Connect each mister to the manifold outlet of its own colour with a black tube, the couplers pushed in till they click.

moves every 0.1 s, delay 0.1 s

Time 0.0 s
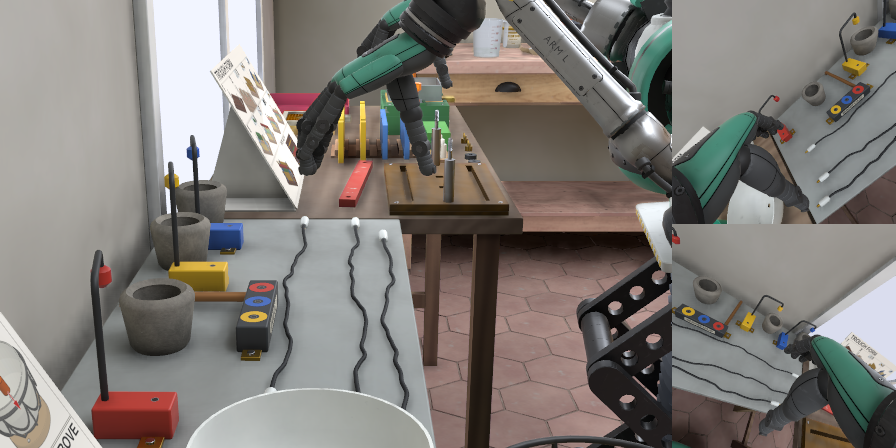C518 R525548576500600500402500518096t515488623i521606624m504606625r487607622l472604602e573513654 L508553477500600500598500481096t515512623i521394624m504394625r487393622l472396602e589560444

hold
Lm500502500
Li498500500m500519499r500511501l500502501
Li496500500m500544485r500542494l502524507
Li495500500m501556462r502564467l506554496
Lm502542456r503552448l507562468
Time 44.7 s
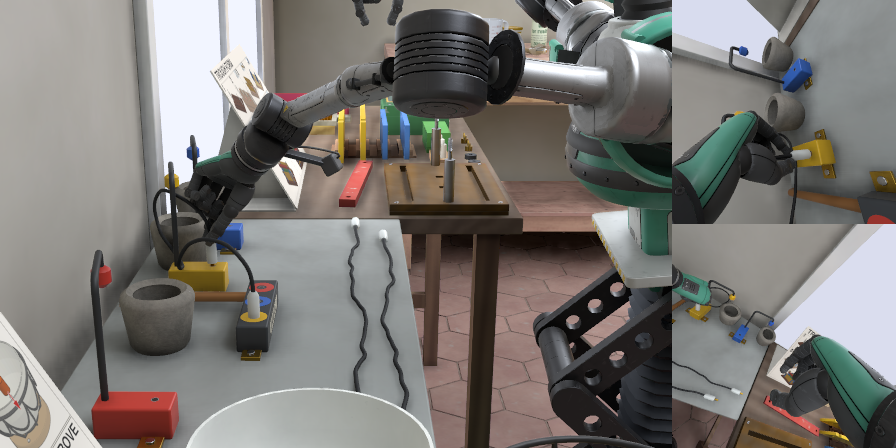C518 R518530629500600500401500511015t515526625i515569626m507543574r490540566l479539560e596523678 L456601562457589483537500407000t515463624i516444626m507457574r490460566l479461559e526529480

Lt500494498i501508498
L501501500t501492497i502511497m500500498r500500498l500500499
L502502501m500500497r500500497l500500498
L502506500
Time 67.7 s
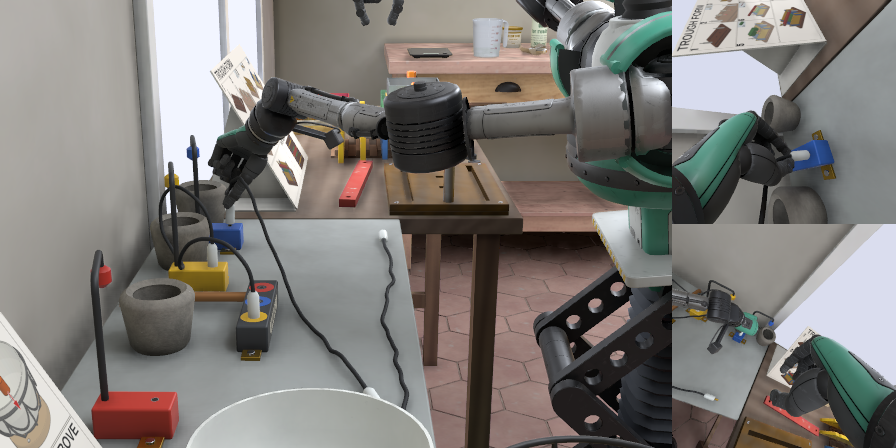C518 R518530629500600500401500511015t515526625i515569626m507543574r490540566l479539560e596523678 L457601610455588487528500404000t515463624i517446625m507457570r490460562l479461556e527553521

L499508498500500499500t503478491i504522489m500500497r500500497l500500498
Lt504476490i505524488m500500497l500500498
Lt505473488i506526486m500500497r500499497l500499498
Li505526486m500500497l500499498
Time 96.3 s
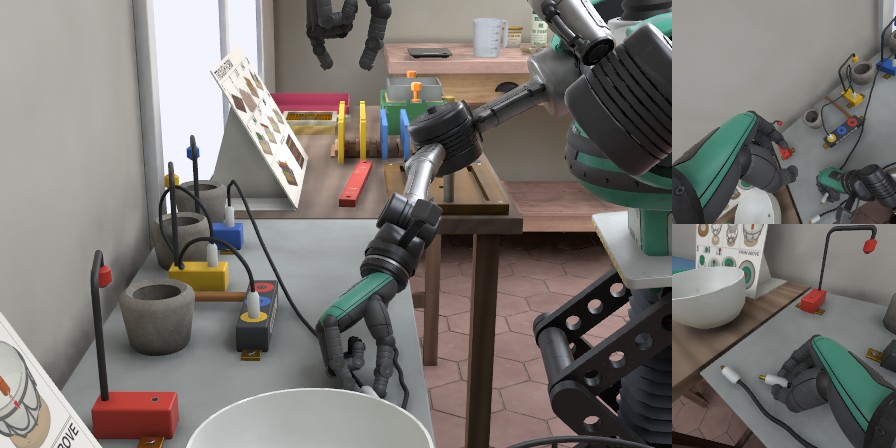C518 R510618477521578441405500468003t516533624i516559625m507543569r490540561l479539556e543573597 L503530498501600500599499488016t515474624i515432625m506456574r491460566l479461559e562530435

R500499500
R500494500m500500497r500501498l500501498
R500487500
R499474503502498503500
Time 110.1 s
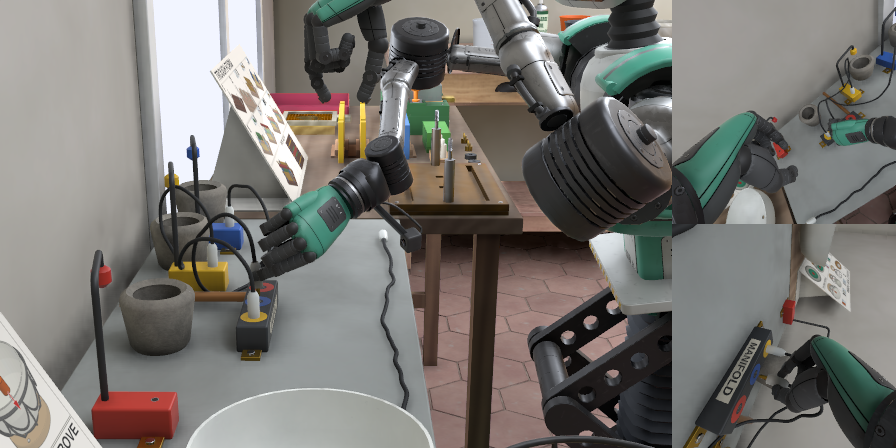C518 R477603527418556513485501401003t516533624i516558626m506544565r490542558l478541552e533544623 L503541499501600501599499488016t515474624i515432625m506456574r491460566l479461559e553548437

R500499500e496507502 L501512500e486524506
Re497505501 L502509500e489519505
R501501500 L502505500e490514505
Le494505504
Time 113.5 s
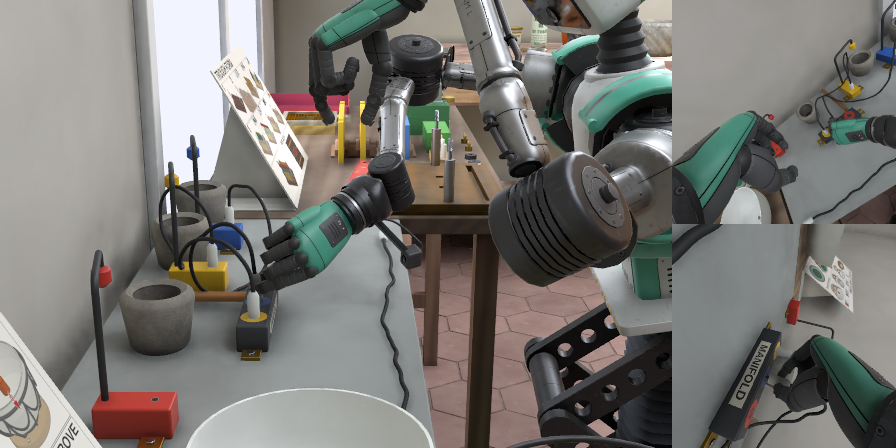C518 R477607527417553513485500401001t514535624i516558626m506545563r490543556l478541551e532550623 L503545498500600501599500488016t515474624i515432625m506456574r491460566l479461559e548557439

R499497500498503493500t500499500i500501500
R498494500496505486500t500498500i500501500
R497491500496507483500i500501499
R497489500496507482500t500498499i500502499
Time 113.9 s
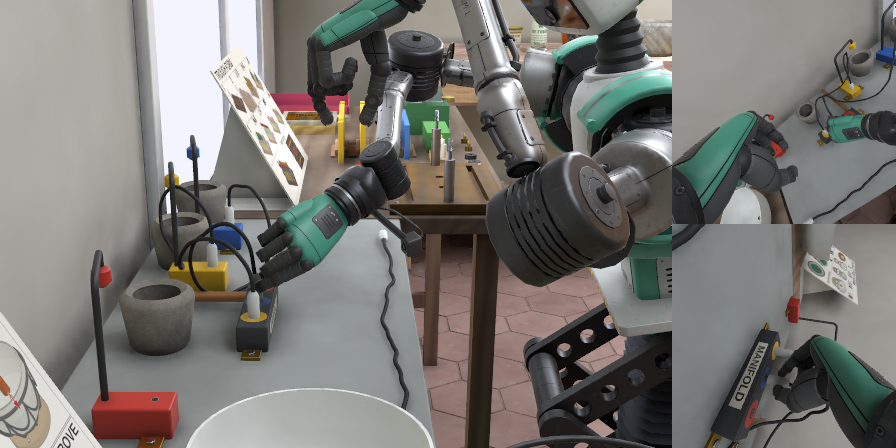C518 R476606527427566516478499402005t514533624i516561626m506545563r490543556l478541551e532547622 L503545498500600501599500488016t515474624i515432625m506456574r491460566l479461559e548557440

R498490500495507482500t500496500i499505499m500499503r500499502l500499502
R498491500495507482500m500497504r500500504l500498505
R498492500495507482500t501497501m500499507r500499504
R497492500496506483500i500501500m500500504r500497504
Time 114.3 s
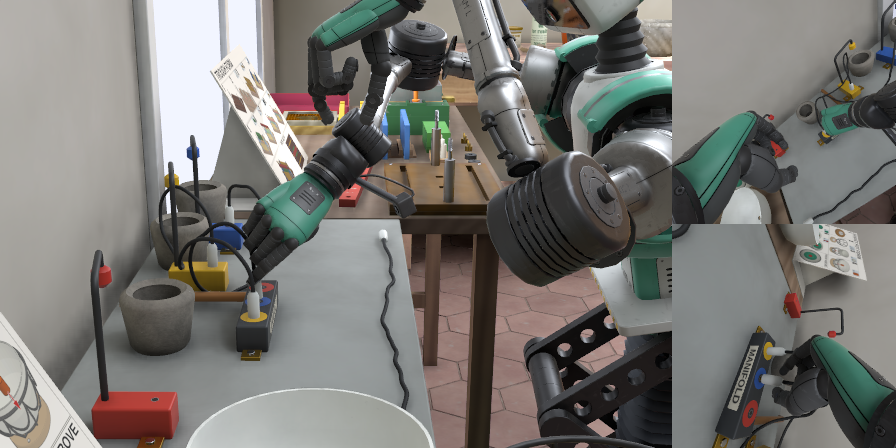C518 R476603527448584517468500405010t514529624i515566625m506542567r490542560l478540555e532544621 L503545498500600501599500488016t515474624i515432625m506456574r491460566l479461559e548557440

R499494499497504489500i500499500m500500503r500497504l501499503
Rm500500502r500499505
R500500500500500499500m500500502l501499502
Rm500500502r500500502l500500502
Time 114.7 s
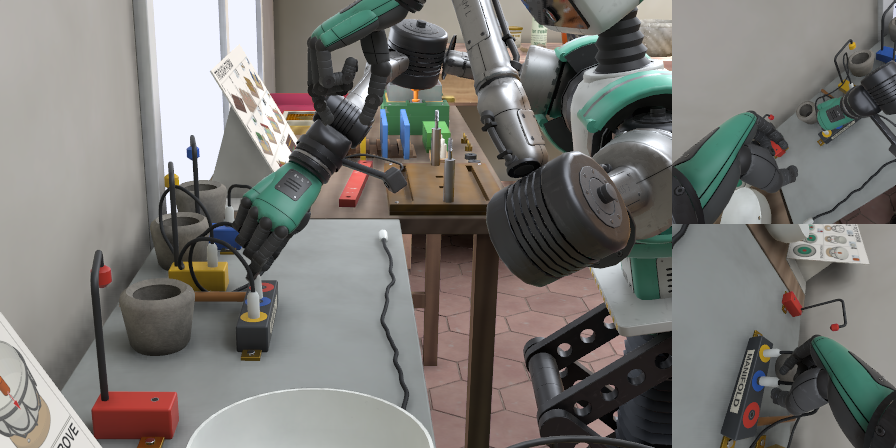C518 R476601527457589517465501406010t515528624i515565625m506542570r490540565l479538558e532544620 L503545498500600501599500488016t515474624i515432625m506456574r491460566l479461559e548557439

Rm500500502
Rt500503500i500498500m500501503r500500501
R499499501t500505500i500496500
R497499501500501501500t500505500
R497499501t500505500i500496500
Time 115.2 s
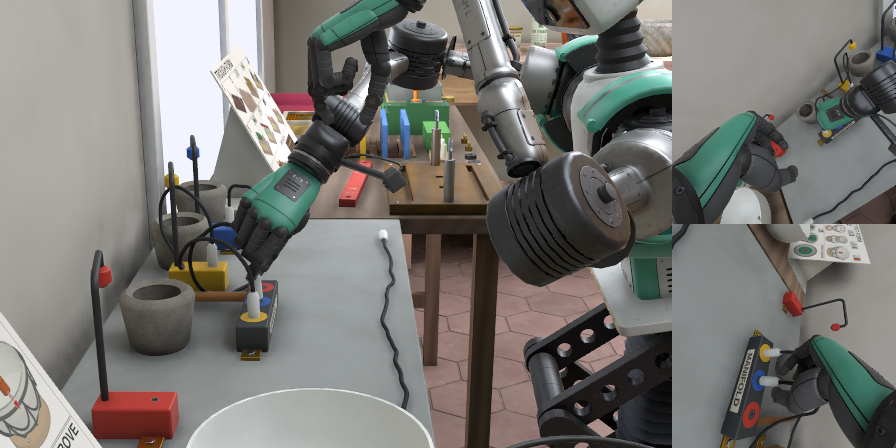C518 R475601527457589517465501406006t515532624i515563625m507543574r490540566l479539559e532544620 L503545498500600501599500488016t515474624i515432625m506456574r491460566l479461559e548557439

Rt500505500i500496500
Rt500505500i501496500
Rt500505500i501495500
Rt500505500i501495500
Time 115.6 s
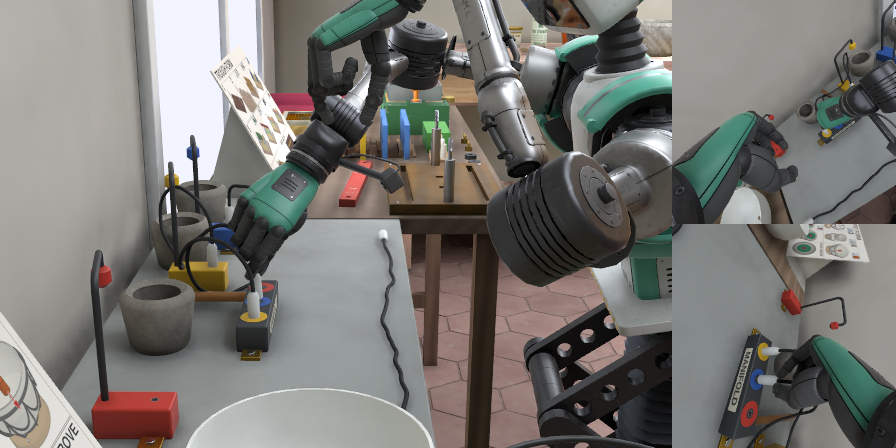C518 R475601527457588517464501407000t515537625i516559625m506543574r490540566l479539559e532544620 L503545498500600501599500488016t515474624i515432625m506456574r491460566l479461559e548557439

Rt500501500i500495500
R500501500t501509497i501492497m500500499r500500499
R500504501t501511497i502490497m500500497r500500497l500501498
R501507501
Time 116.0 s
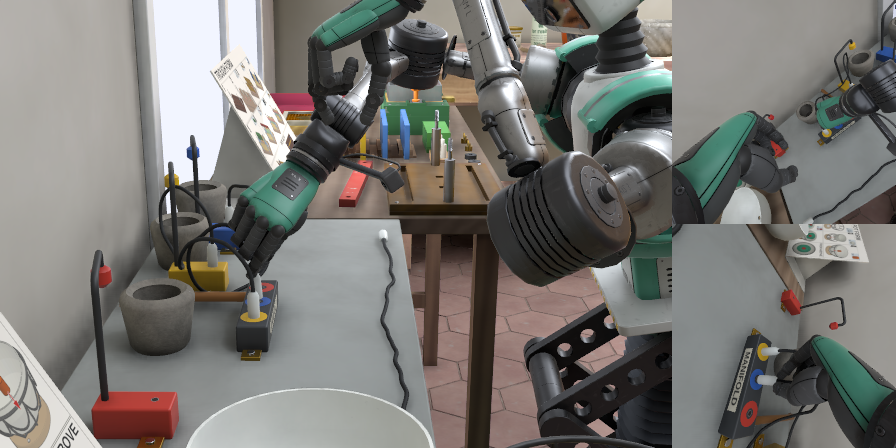C518 R475601527456588517464500407000t515538625i516556626m506543573r490540566l479539559e532544620 L503545498500600501599500488016t515474624i515432625m506456574r491460566l479461559e548557439

R501509502m500500497r500500497l501500497
R501513502i501490497m500500498l501501498
R501515502r499501498
R501516502 L498500500
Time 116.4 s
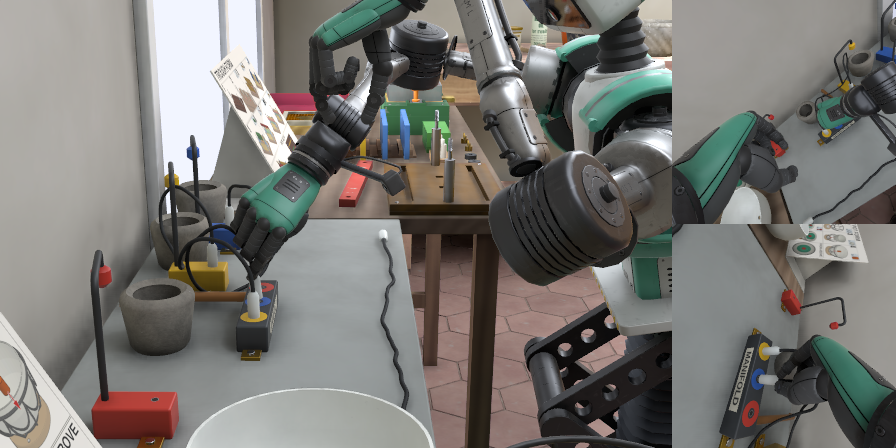C518 R475602527455588517464499407000t512540624i516558626m507544570r491540562l479540556e532544620 L504545498500600501599500488016t515474624i515432625m506456574r491460566l479461559e548557439

R500516503
Rl500499501
Rr500500501
hold
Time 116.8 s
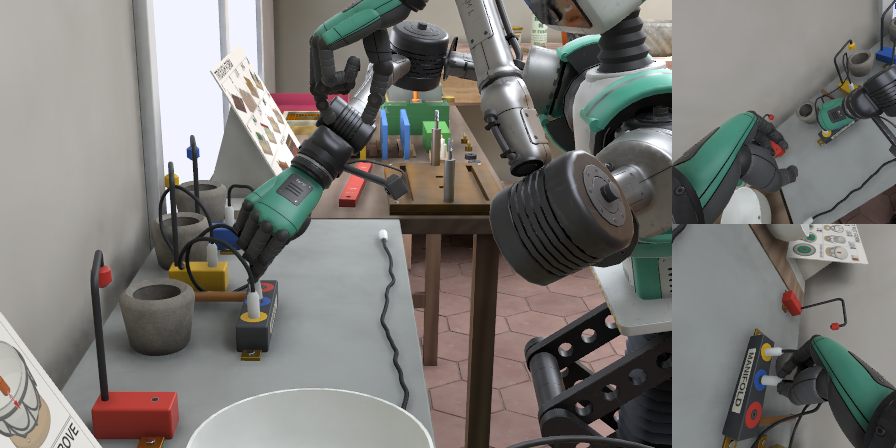C518 R476603527455588516464499407000t509540624i516559627m507544570r490541562l479539557e532544621 L504545498500600501599500488016t515474624i515432625m506456574r491460566l479461559e548557439

hold
R499516503
R499518504
R500519504
R500520504
R499520504
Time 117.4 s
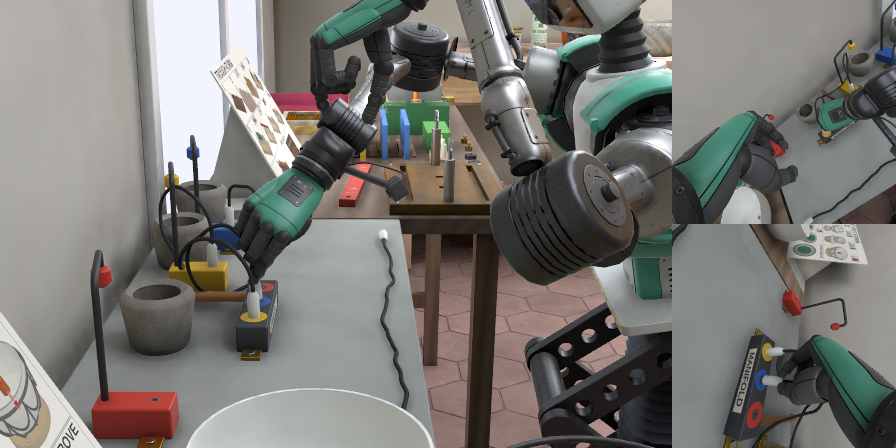C518 R477604527455588516464499407000t508539624i515560627m507544570r490541562l479539557e532545621 L504544498500600501599500488016t515474624i515432625m506456574r491460566l479461559e548557440

Rt507513496i503485495
hold
Rt503516495i503484495r500500499l500501499
R498505503i502483494
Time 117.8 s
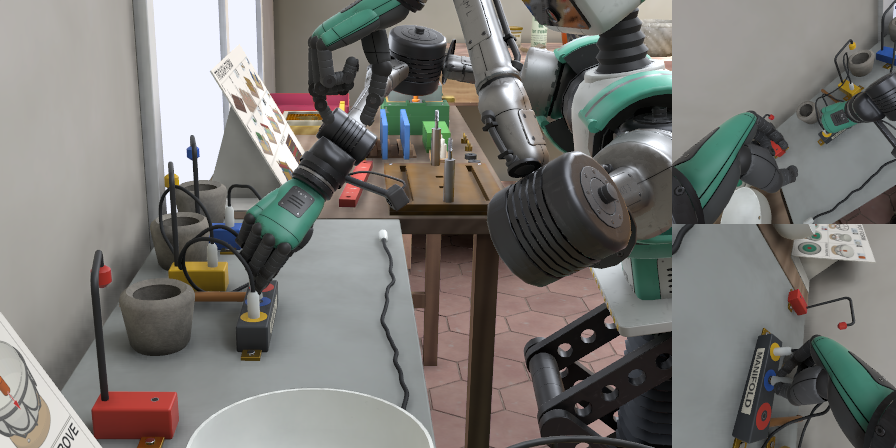C518 R477607527456588516464500407000t514538625i516560627m507544570r490541562l479539557e532546621 L503544498500600501599500488016t515474624i515432625m506456574r491460566l479461559e548557440

R499503502t502510497i501488496m500500501r501500500l501500500
R499500500500501500500t501499499i499498498m500500503r500500502l501499502
R498495500499501499500t501491499i499504498m500500502l501499503
R496489500499502497500t501491499i499505499m500500502r500500502
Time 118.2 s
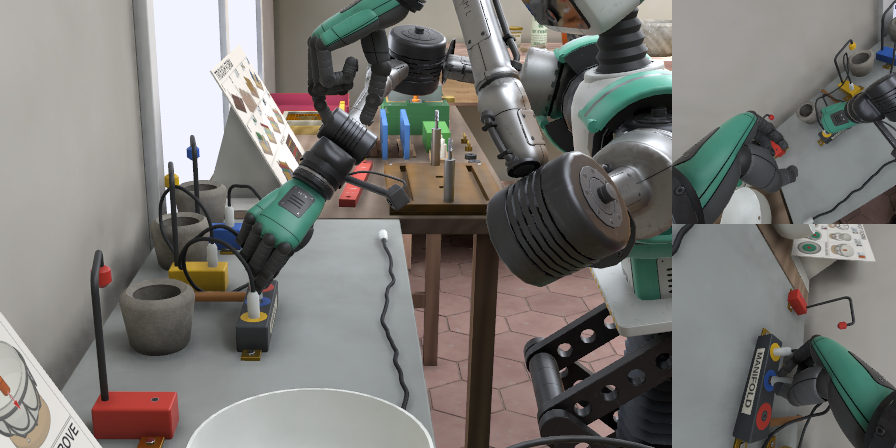C518 R477606527457589516464500407001t515536625i516561626m507544572r490541563l479539558e532546621 L503545498500600501599500488016t515474624i515432625m506456574r491460566l479461559e548557440

R495485501499502496500t500491499i499506499m500500502r500500502l500500502
R497486499499502496500t500496500r500500502
R499491499t500499500i500501500
hold
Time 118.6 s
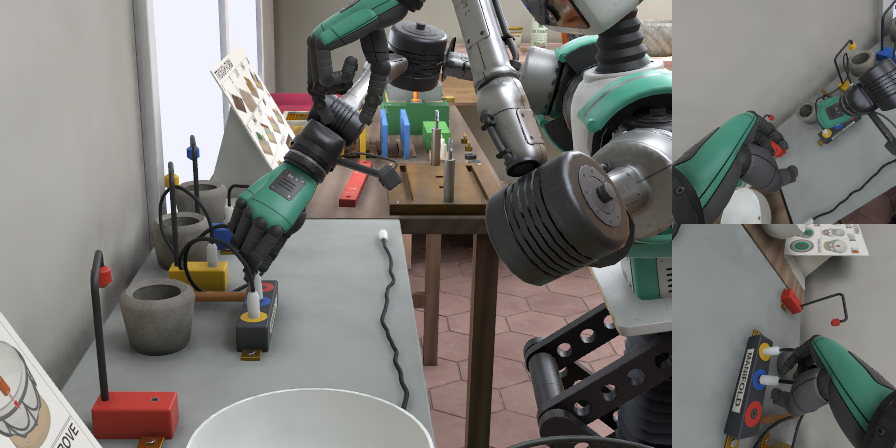C518 R475601527462591516461500408012t515528624i515566625m507544574r490541566l479539559e532544620 L503545499500600501599500487016t515474624i515432625m506456574r491460566l479461559e548557440

hold
hold
R498500501t500502500i500498500
R497500501t500505500i500496500
R497501501i500496500
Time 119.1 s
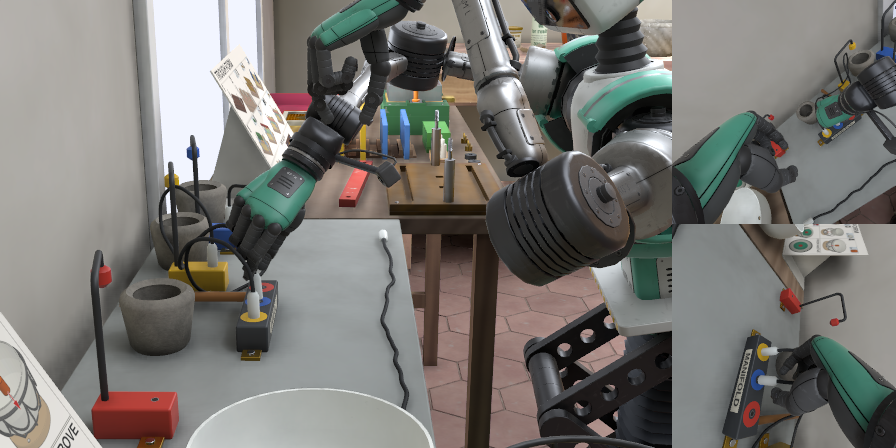C518 R474601527461591516461500408009t515530624i515564625m507544574r490541566l479539559e532544620 L503545498500600501599500488016t515474624i515432625m506456574r491460566l479461559e548557440

Rt500504500i500496500
Rt500504500i500495500
hold
Rt500503500i501495500
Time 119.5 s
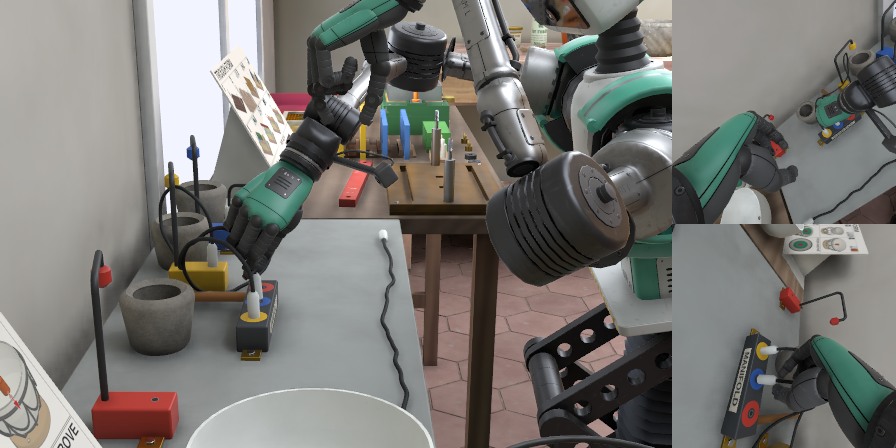C518 R474601527461591516461500408001t515535624i516559625m507544574r490541566l479539559e532544620 L503545498500600501599500488016t515474624i515432625m506456574r491460566l479461559e548557440

Rt500504500i501495500
Ri501495500
Rt500504500i500499500
R501503501t500505500
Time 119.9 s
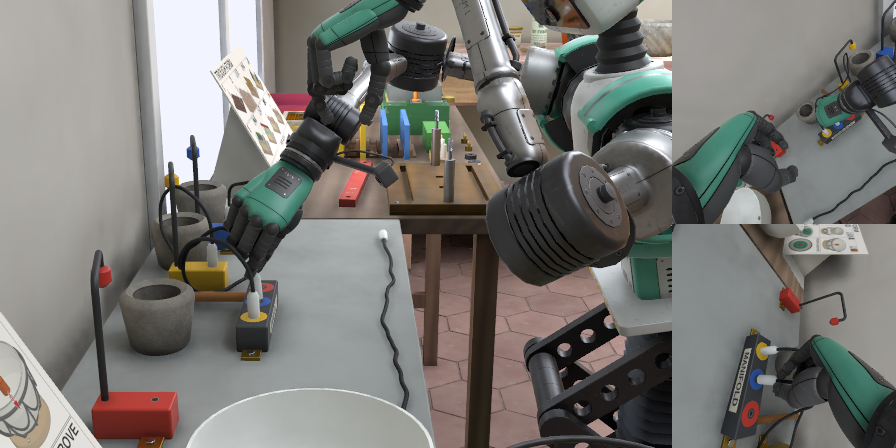C518 R474601527461591516461500408000t515537625i516556626m507544574r490541566l479539559e532544620 L503545498500600501599500488016t515474624i515432625m506456574r491460566l479461559e548557440

R502506501t500504500
R502508501t501508497i502489497r500500499l500500499
R502509500t502508497i502488497m500500498r500500498l500500498
Rt502509497i502486496m500500497
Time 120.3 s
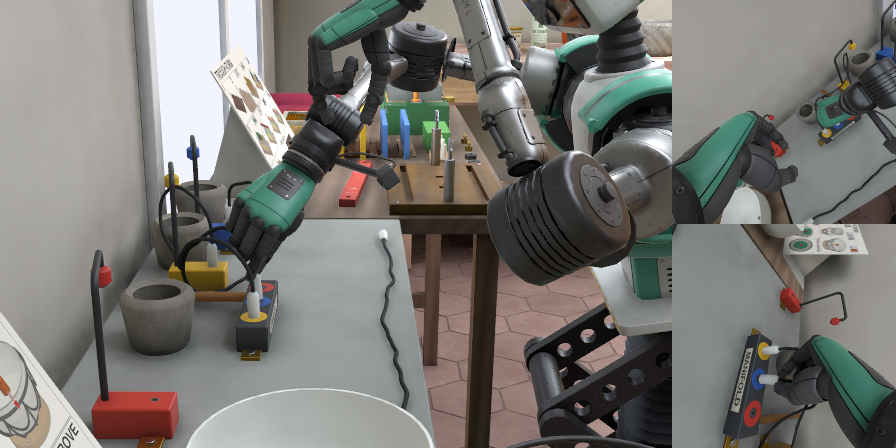C518 R475602527461591516461499408000t513538625i516556626m507544573r490541565l479539559e532545620 L503545499500600501599500488016t515474624i515432625m506456574r491460566l479461559e548557440

R501508501t502511497i502486496r500500498l500501498
Rt503509497i502488496m500500498r500500498
hold
hold
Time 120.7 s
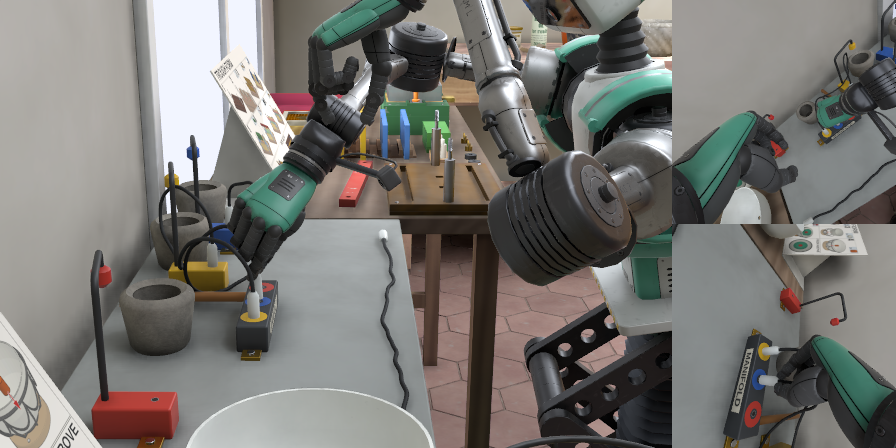C518 R475602527461591516461499408000t513537625i516555626m507544570r490541563l478540557e532545620 L503545499500600501599500488016t515474624i515432625m506456574r491460566l479461559e548557440

R501511501
R502513501
R502516501
R502517501t503512497i502487496
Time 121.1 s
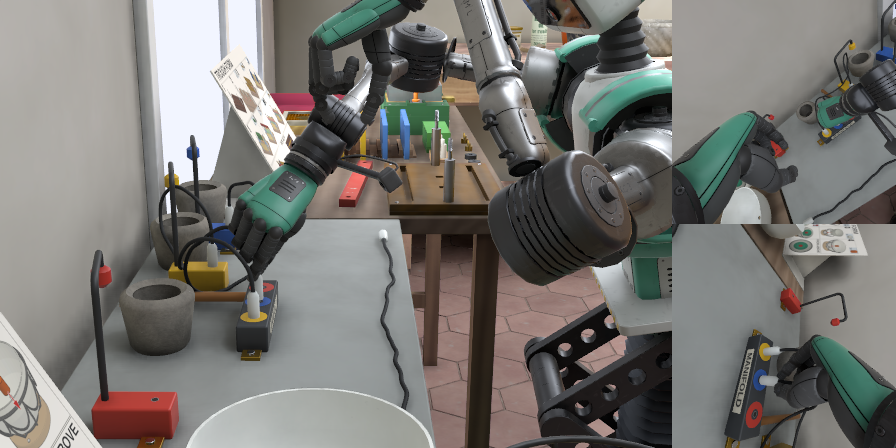C518 R475603527460591516461499408000t513537624i516556626m507544570r490541562l478540557e532545620 L504544498500600501599500488016t515474624i515432625m506456574r491460566l479461559e548557440

R501514502
Rt504513496i503485495m500500499r500500499l501500499
Rt504513496i503483494
Rt504514495i503481493m500500498
R500513502t504515495i503480493r500501499l500500499
